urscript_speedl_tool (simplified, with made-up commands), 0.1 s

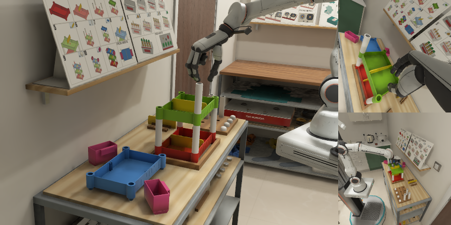R 153 355 1550, -5 100 -1, -96 -6 -28, 35, tips 21 38 176, 34 95 178, 9 95 178, -14 57 94, -31 57 83. Base. Camera 667, 1 31 95, 100 -3 0

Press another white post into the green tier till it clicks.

speedl(in_tool([-0.192, -0.108, 0.090, 0.07, 0.04, 0.13]), a=5)
rq_move(188)
set_thumb([0.000, 0.000, 0.000])
set_index([0.000, 0.000, 0.000])
set_middle([0.000, 0.000, 0.000])
set_ring([0.000, 0.000, 0.000])
set_little([0.000, 0.000, 0.000])
set_base([0.000, 0.000, 0.00])
